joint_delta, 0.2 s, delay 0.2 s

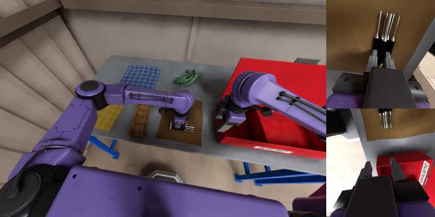R joints 85 62 107 131 -39 -126 23, 373 -190 172, 0 0 -100, 100 2 0, 50. L joints 84 17 83 100 -67 -99 23, 417 -26 25, 0 0 -100, -100 4 0, 20. Torso joints 750. Base. Head 9 56. Camera 120 11 604, 55 8 -83, 15 -99 0

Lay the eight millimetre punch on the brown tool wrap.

R500500500500500500500499 L504500500503504498503496 B500500500 E500499
